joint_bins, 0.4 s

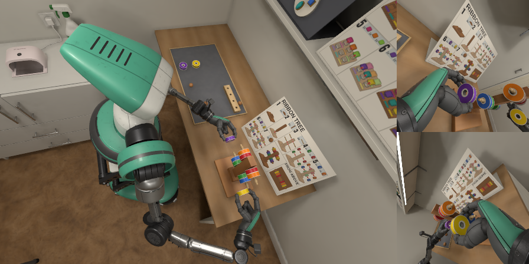R joints -1 41 44 94 122 -88 29, 402 -409 993, -3 100 0, 98 3 -19, 47, tips 15 16 124, 23 77 125, 7 78 125, -10 43 56, -22 41 51. L joints 36 28 -53 118 20 -32 115, 468 -128 927, 2 -99 -10, -97 -4 22, 47, tips 16 -14 125, 24 -76 126, 6 -76 125, -10 -43 56, -22 -42 50. Torso joints 199. Base. Camera 94 -413 1783, 24 37 -90, 94 -30 13

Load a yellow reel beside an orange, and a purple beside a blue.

169 150 95 95 132 137 136 85 128 128 128 128 128 128 128 128 128 128 128 128 128 128 128 119 102 123 108 109 154 132 86 128 128 128 128 128 128 128 128 128 128 128 128 128 128 128 128 128 128 128
